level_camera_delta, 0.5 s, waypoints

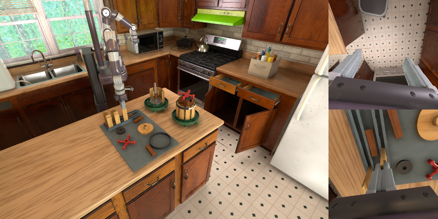R -331 709 1081, 0 100 0, 62 0 -78, 5. L -317 505 1855, 1 100 0, -37 1 93, 94. Base. Camera 1777, -2 57 82, 100 3 0

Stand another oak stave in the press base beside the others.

R663464605500501500495 L500500501500500500500 B500500500
